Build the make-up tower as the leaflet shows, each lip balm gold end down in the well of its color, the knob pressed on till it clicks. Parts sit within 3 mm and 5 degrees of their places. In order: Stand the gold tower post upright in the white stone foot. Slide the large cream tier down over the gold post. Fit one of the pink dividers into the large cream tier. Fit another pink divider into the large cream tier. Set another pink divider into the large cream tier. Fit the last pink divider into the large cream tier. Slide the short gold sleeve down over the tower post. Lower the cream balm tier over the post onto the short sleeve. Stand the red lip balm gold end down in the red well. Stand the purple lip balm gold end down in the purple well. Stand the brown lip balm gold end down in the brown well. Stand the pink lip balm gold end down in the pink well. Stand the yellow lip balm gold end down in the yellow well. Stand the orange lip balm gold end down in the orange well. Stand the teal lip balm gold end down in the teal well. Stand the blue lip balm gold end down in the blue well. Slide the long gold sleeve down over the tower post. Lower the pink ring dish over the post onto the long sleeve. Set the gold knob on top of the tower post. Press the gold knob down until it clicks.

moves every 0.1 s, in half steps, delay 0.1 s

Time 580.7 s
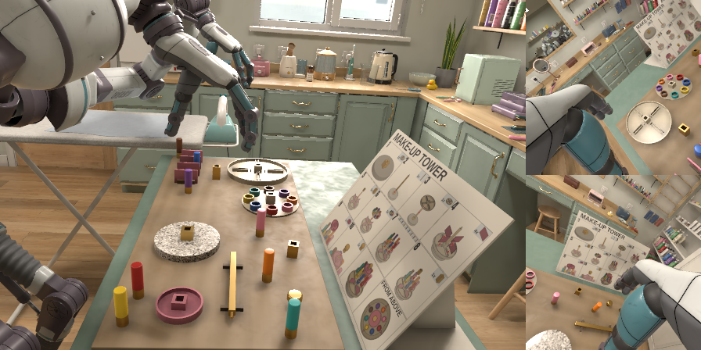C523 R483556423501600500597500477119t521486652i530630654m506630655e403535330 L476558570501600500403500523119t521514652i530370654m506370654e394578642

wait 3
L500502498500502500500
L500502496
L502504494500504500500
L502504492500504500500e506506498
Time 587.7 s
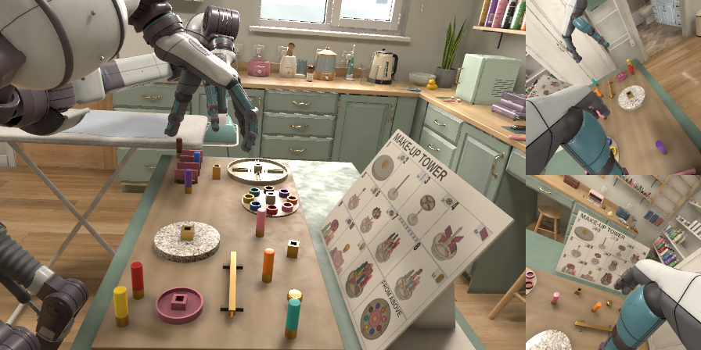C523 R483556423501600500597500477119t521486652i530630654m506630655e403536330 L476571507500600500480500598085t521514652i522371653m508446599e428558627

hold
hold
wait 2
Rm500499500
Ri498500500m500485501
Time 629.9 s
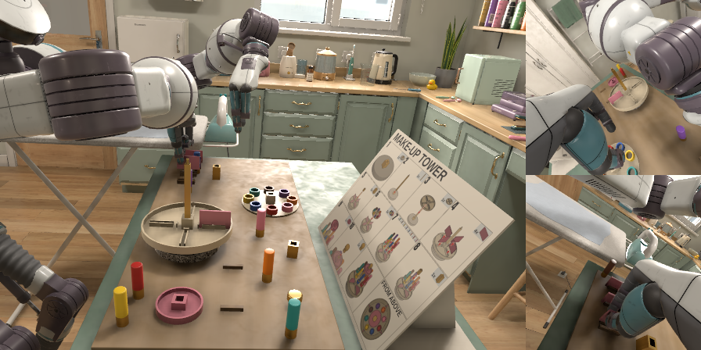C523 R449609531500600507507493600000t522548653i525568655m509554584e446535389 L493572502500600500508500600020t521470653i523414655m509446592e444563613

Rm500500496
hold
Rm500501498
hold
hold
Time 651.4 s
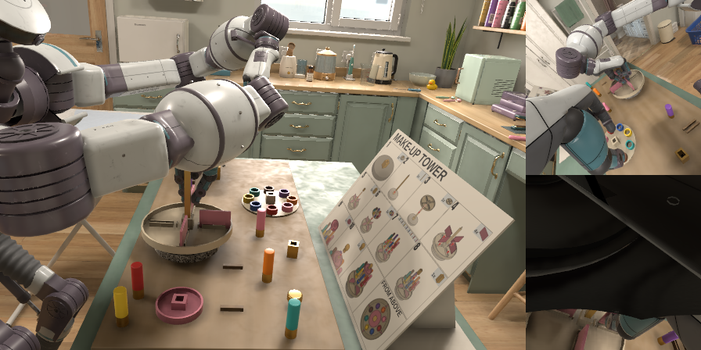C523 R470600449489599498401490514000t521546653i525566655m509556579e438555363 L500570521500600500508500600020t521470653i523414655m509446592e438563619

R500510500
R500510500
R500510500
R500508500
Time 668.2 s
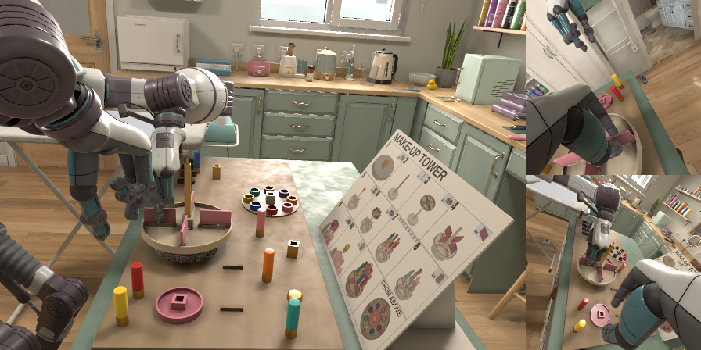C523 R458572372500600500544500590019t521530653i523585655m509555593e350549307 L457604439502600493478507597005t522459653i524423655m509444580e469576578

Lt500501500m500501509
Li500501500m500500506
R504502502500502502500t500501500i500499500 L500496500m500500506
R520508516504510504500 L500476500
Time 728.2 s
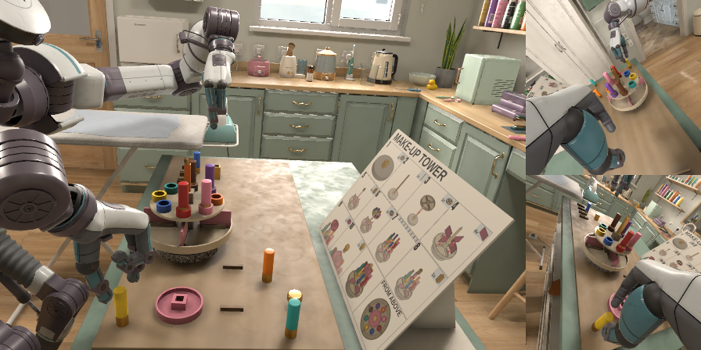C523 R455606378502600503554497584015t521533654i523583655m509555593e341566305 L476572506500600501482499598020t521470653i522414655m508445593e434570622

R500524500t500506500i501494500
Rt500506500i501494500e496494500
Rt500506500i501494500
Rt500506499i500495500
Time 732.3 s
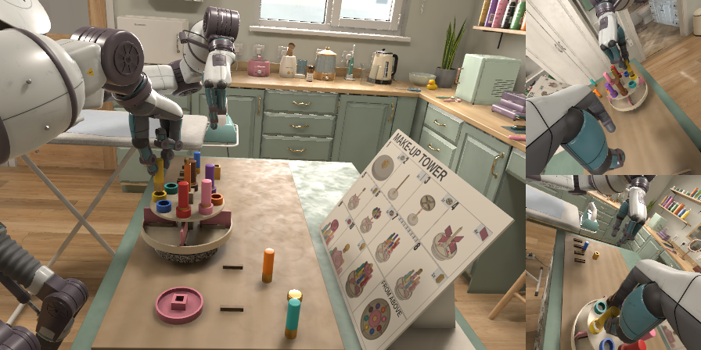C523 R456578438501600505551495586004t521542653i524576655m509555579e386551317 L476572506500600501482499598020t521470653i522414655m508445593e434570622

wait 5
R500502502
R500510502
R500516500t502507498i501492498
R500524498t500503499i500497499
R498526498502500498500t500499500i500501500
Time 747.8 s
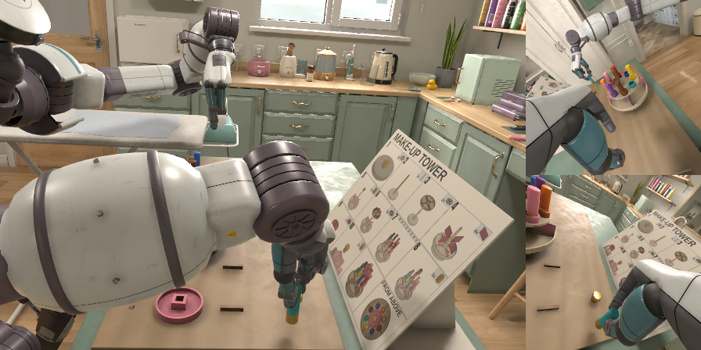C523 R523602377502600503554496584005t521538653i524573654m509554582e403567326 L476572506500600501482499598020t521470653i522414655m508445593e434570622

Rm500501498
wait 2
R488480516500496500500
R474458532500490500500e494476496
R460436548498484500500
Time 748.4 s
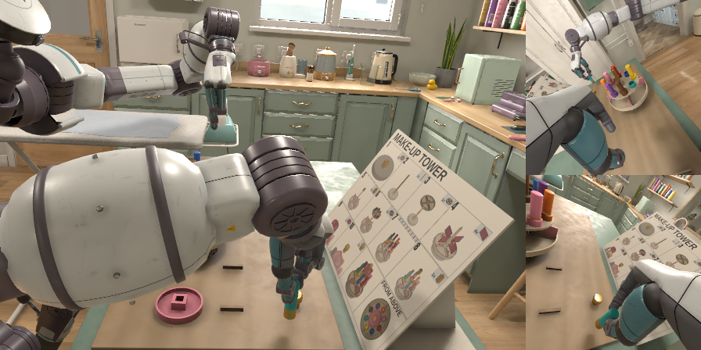C523 R520598380502600503551496586005t521538653i524573654m509555579e403564325 L476572506500600501482499598020t521470653i522414655m508445593e434570622

R450422558498480500500
R448416564500480500500
R446416564500478502500e502466504
R446414564500478502500e508462508
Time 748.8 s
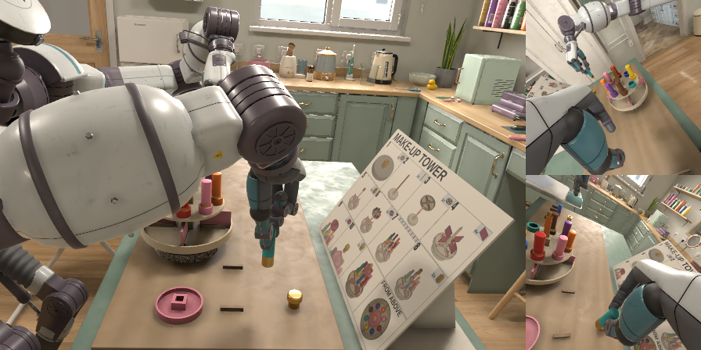C523 R510583392502600502539497592005t521538653i524573654m509555579e402560325 L476572506500600501482499598020t521470653i522414655m508445593e434570622

R445414566500478502500e508460510
R441418570500476502500
R439424572500476502500
R435438576500474502500
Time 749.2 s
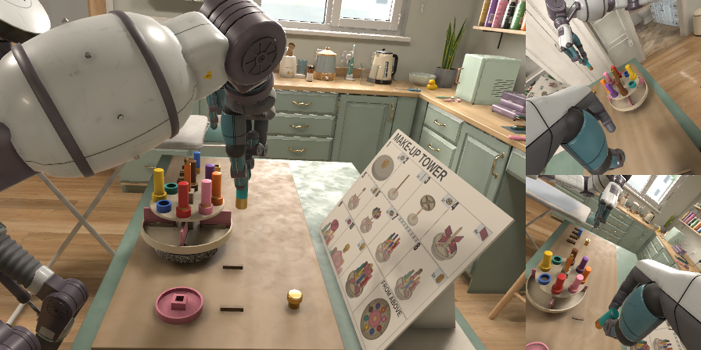C523 R496563408501600502521498598005t521538653i524573654m509555579e404550328 L476572506500600501482499598020t521470653i522414655m508445593e434570622

R431448581500472502500e518476516
R427460587500472502500e518476518
R425472589500470502500e522484520
R423486591500468502500e526490522
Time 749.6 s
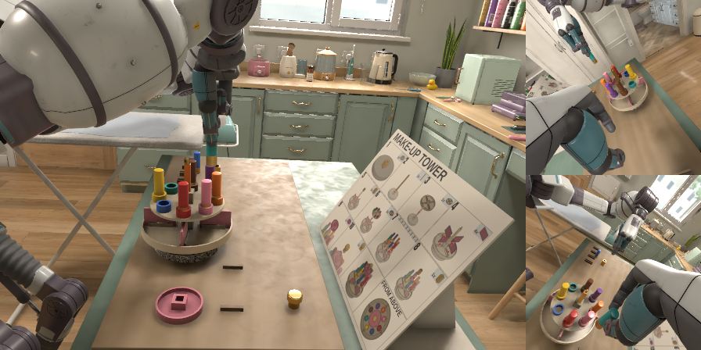C523 R480554426501600501500499600005t521538653i524573654m509555579e408545331 L476572506500600501482499598020t521470653i522414655m508445593e434570622

R423498591500470502500e528492524
R425506587500470502500e530500524
R429518581500472504500e532506526
R450544560500480504500e522520516
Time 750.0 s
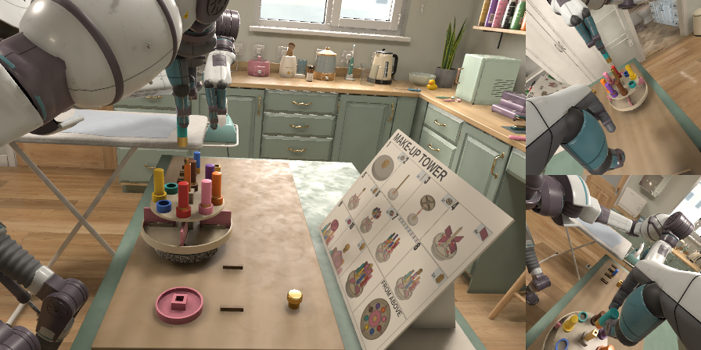C523 R464555445501600500478500597005t521538653i524573654m509555579e414544337 L476572506500600501482499598020t521470653i522414655m508445593e434570622

R470566536502488502500e512534504
R486574516e502536496
R496574504502498502500e496536490
R500560500
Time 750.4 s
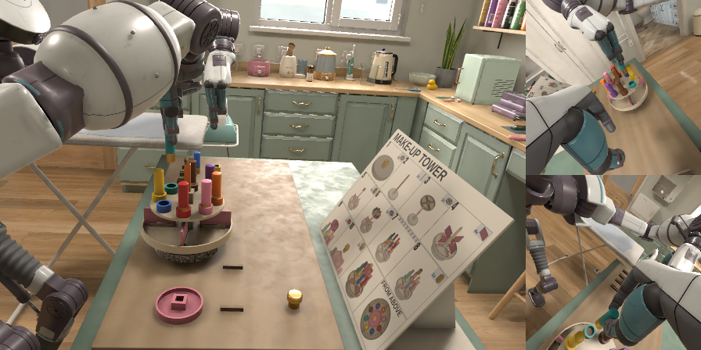C523 R460570450500600500472500596005t521538653i524573654m509555579e415551336 L476572506500600501482499598020t521470653i522414655m508445593e434570622

R500548500
R500532500
R500522500
R500510500t502510498m500501499
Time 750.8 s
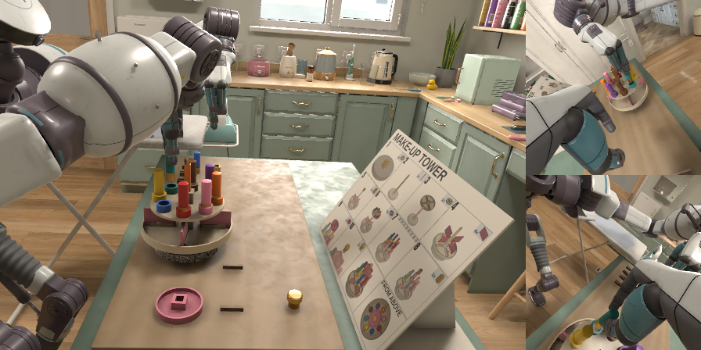C523 R460578450499600500472499596005t521538653i524573654m509555579e415556335 L476572506500600501482499598020t521470653i522414655m508445593e434570622

hold
hold
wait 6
R502500500
R502502500
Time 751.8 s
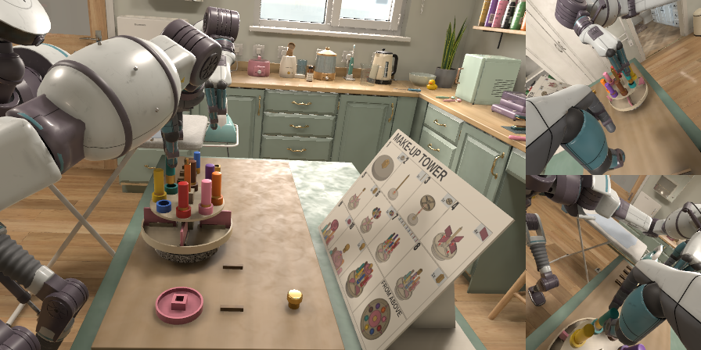C523 R460578450499600500472499596006t522539653i524573654m509556579e415557335 L476572506500600501482499598020t521470653i522414655m508445593e434570622

R502510500
R500516500t501507498i501493498
R500522500t500502499i500498499
R498526502498500498500t500499500i500501500
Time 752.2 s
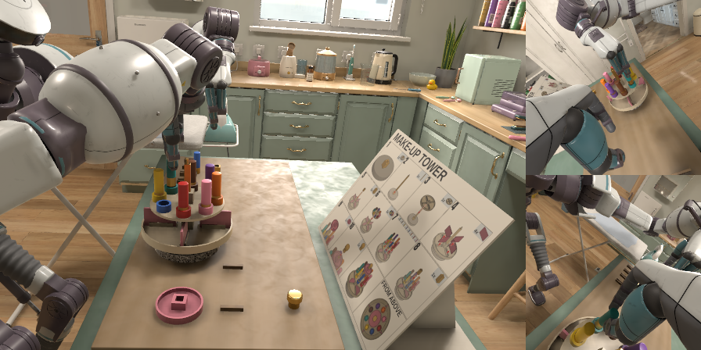C523 R460581450499600500472499596006t522539653i524573655m509556578e415559335 L476572506500600501482499598020t521470653i522414655m508445593e434570622

R498518502
R500504500t500499500i500501500
Ri500501500
Rt500497500i499503500
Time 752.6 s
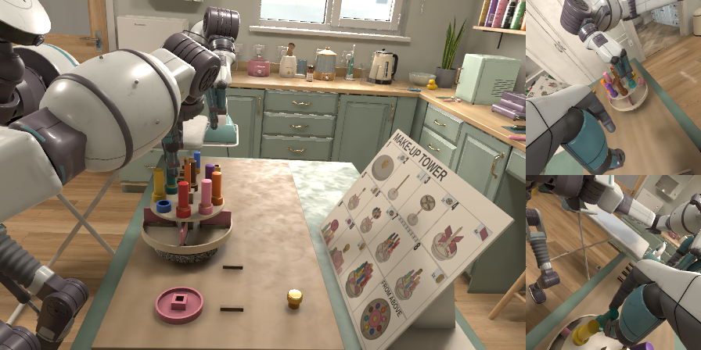C523 R460584450500600500472501596008t521537653i524575655m509556578e415559335 L476572506500600501482499598020t521470653i522414655m508445593e434570622

Rt500494500i499508500m500498503
Rt500494500i499508500m500500505
Rt500497500m500499510
Rm500499509
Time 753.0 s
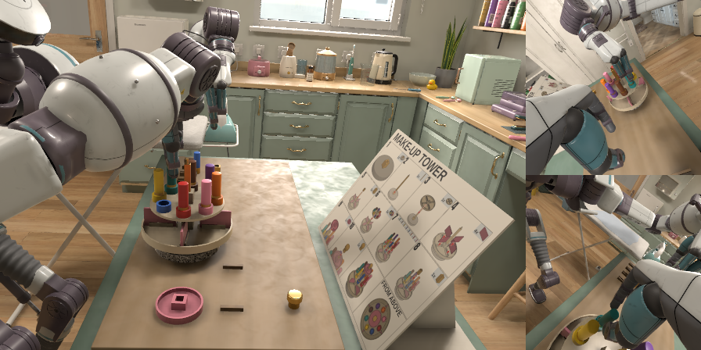C523 R460583450500600500472500596016t521532653i523582655m509555581e414559335 L476572506500600501482499598020t521470653i522414655m508445593e434570622

Ri500501500m500499507
Rm500499504
R500498500m499500503e498494498 L498502502t500499500i500501500
R500480500e500482502 L492514518498506500500t500497500i500503500m500500499
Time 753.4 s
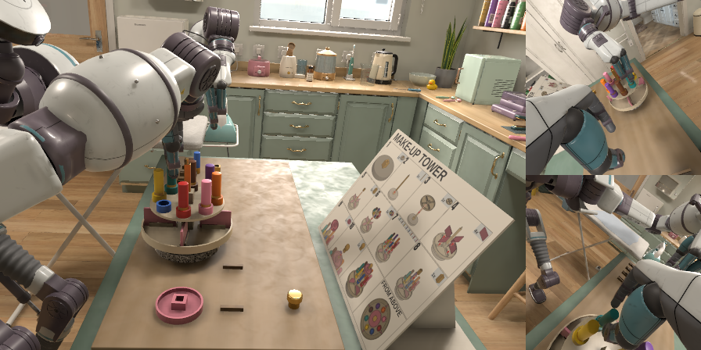C523 R460583450500600500472500596017t521531653i523584655m509554590e414559335 L476572506500600501482499598020t521470653i522414655m508445593e434570622

R500458500e502476504 L484526538498512500500t500499500i500501500m500500501
R500442498500502500500m500501501e502470506 L474540560498516500500m500500501
R498442488500504500500t500499500i499501500e494476498 L465552572496520500500m500500501
R496458448500514500500e460482470 L463558578496522500500
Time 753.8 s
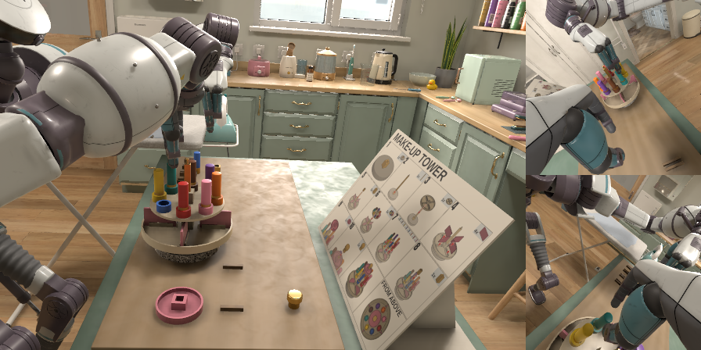C523 R460574449500600500473500596018t521531653i523585655m508554593e414553335 L471579515501600499491501600018t522468653i523415655m508446593e419570633

R497484408500524500500e424496441 L463560578498524502500
R497496386500530500500e409508433 L463554574498524502500
R495498384500530500500e406510439 L465552566498520502500
R495498388500532502500e404508445 L478548550498514502500
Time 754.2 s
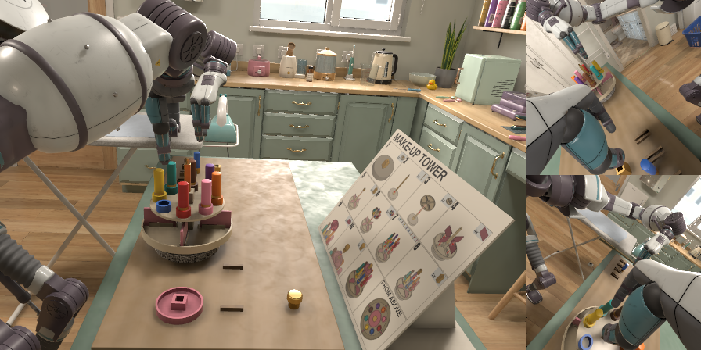C523 R459570430500600500491500600019t521530653i522586655m508554593e396554322 L463592532500600496509504600018t522468653i523415655m508446593e397564642

R497496390500532500500e404508451 L488540530500508500500
R499500388500530500500e406510457 L496524512
R497500386498530500500e412508465 L500508500
R497498384498530500500e414502471
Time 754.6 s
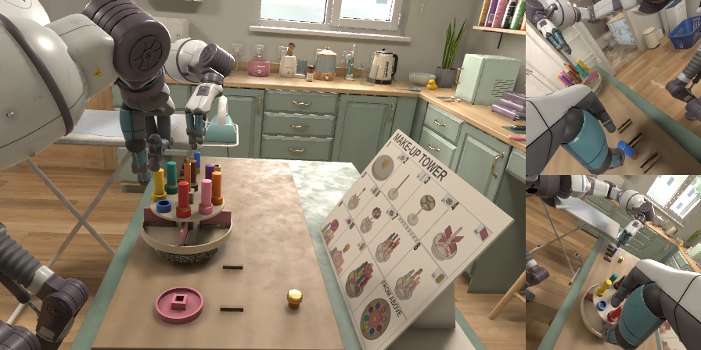C523 R459570405500600501515499599019t521530653i522586655m508554593e375556312 L461599537500600496514504599018t522468653i523415655m508446593e392562644

R497498388500530500500
R497496394500530500500
R497500402498528500500
R499510426498520500500
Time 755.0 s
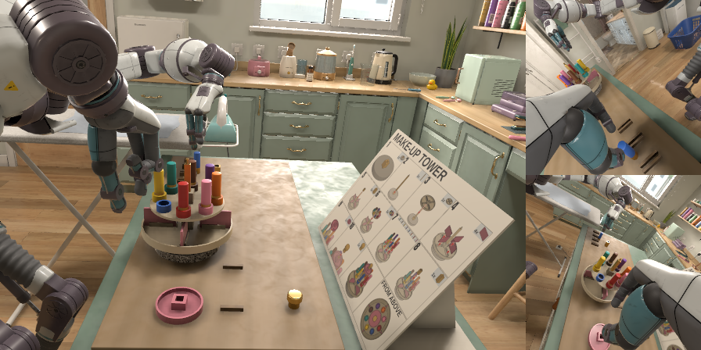C523 R458569381500600501537499593019t521530653i522586655m508554593e358558307 L461599537500600496514504599018t522468653i523415655m508446593e392562644

R498520456498512500500
R500516482
R500506496498502500500 L500500502
hold
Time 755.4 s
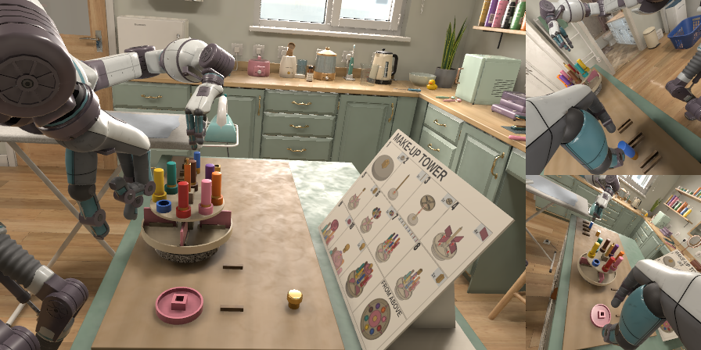C523 R458572372500600500544499590019t521530653i522586655m508554593e353559307 L461599537500600496514504599018t522468653i523415655m508446593e392562644

hold
L500520500
L502540500500502502500t500499500i500502500
L502548500t500496500i501505500
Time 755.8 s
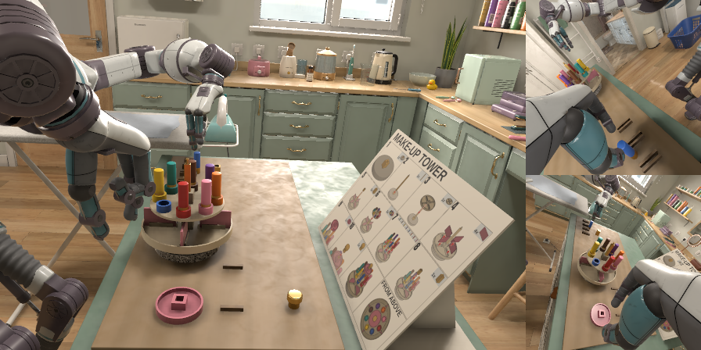C523 R458572372500600500545500590019t521530653i522586655m508554593e354559307 L461601537500600496514504599018t522468653i523415655m508446593e392562644

L502542502
L500524500t500496500i501505500
L498508500t500496500i500505500
Li500505500
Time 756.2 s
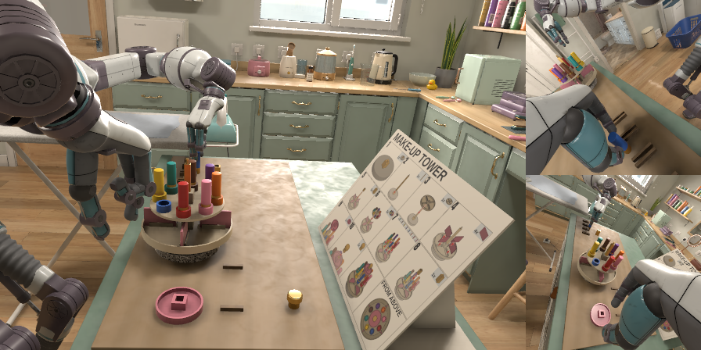C523 R458572372500600500544500590019t521530653i522586655m508554593e354559307 L461609537499600496515504599011t522464653i524421655m508446593e392562644

Lt499496500i500505500
Lt500496500i501505500
Lt500501500i500501500
Lt501497499i501504499m500500499
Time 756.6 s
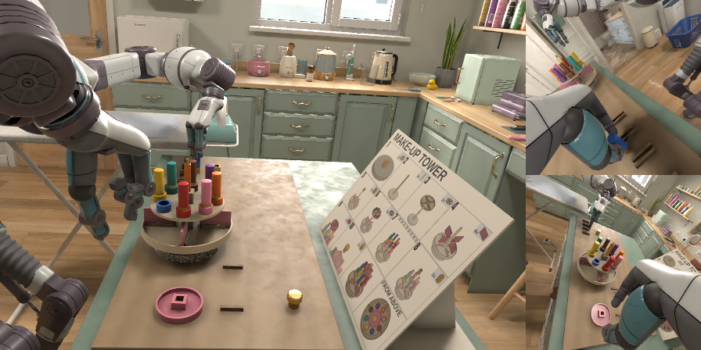C523 R458572372500600500544500590019t521530653i522586655m508554593e354559307 L461609537499600496515504599006t521461653i524425655m508446593e392562644

Lt501493498i501508497m500501496
Lt501489497i501510497
L500498500i501509497m500500496
L500484500t501489497i502509497m500500496
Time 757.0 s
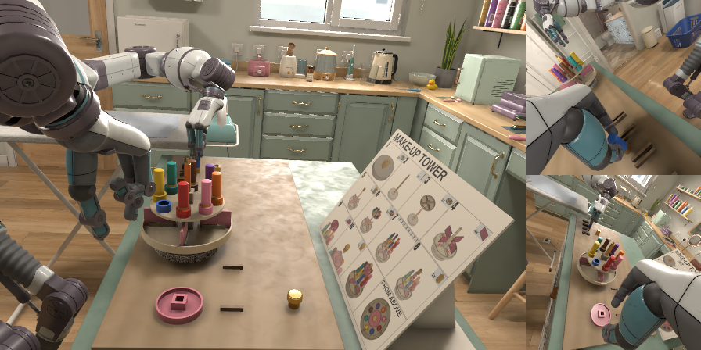C523 R458572372500600500544500590019t521530653i522586655m508554593e354559307 L461609538499600496515504599005t522461653i524426655m508446590e392562644

L500470500m500500496
L500466500m500500496
L500470500m500500496
L500482500
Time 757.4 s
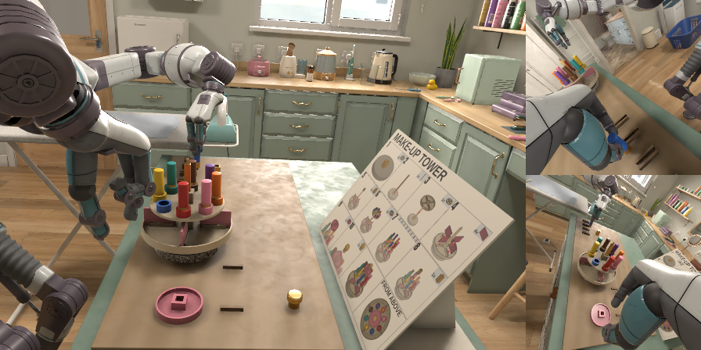C523 R458572372500600500544500590019t521530653i522586655m508554593e354559307 L461603537499600496515504599004t522461653i525426655m509446585e392562644

Lm500500496
hold
hold
Lm500499498
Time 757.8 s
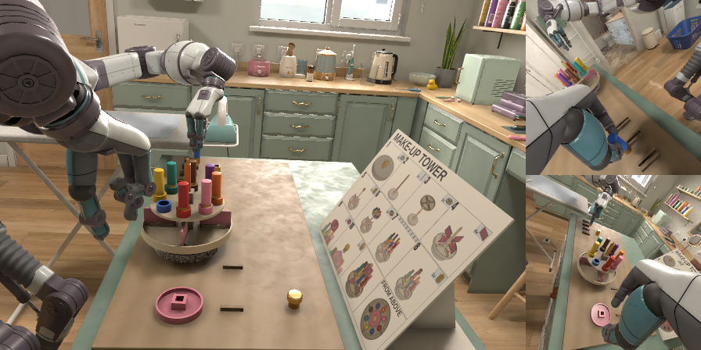C523 R458572372500600500544500590019t521530653i522586655m508554593e354559307 L461601538499600496515504599005t522461653i525426655m509446580e392562644

hold
hold
L500472498
L500446490
L500430466
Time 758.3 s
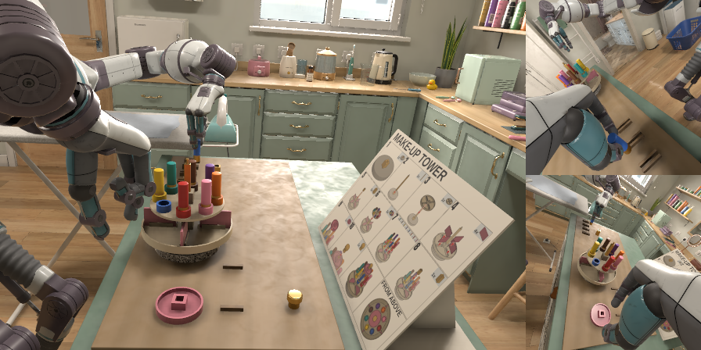C523 R458572372500600500544500590019t521530653i522586655m508554593e354559307 L461595537499600496515504599005t522461653i525426655m509445579e394562643

L500430438
L503442412
L503456396e618534445
Re496494502 L501464390500500500500e618524437
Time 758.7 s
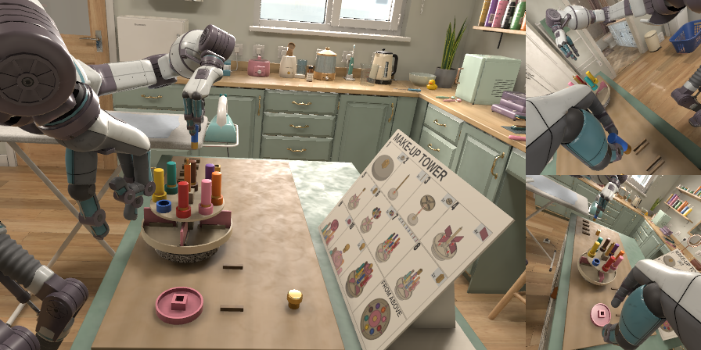C523 R458572372500600500544500590019t521530653i522586655m508554593e354559307 L461583522499600496515504599005t522461653i525426655m509445579e409568638

L499462388500500498500e617518429
L499462390e615512417
L499464390t502490498m500499499e607502413
L501466390e601494405
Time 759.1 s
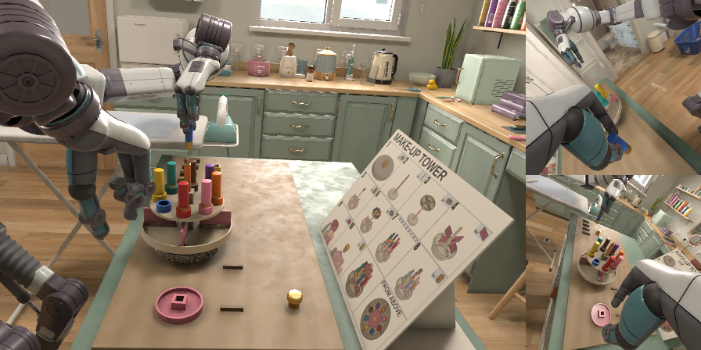C523 R458572372500600500544500590019t521530653i522586655m508554593e353558307 L461574495500600497515503599005t522461653i525426655m509445579e441572617

L499464388e593488405
L499464390e585478397
L499464390500500498500e577476399
L499464390e569472397
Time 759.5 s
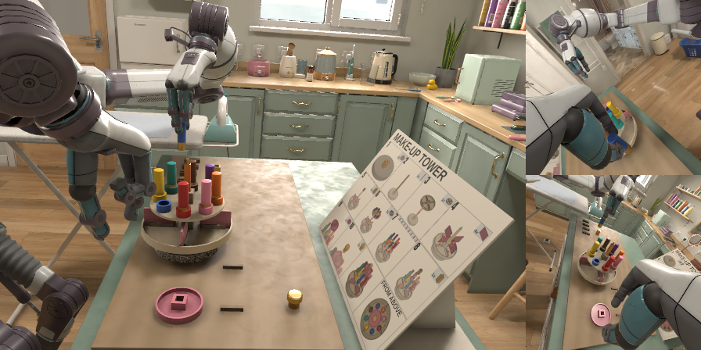C523 R458572372500600500544500590019t521530653i522586655m508554593e353558307 L461566470500600498515502599005t522460653i525426655m509444578e460568594

L501462390e561470394
L501464390e553470392
L501466390e545468392
L501472390e535464400
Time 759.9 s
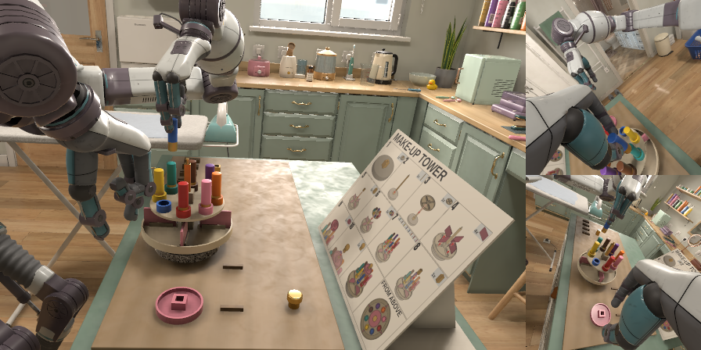C523 R458572372500600500544500590019t521530653i522586655m508554593e353559307 L461558446500600498515502599005t522460653i525426655m509444578e473560570

L501484398
L501518426
L502556456
L504572484
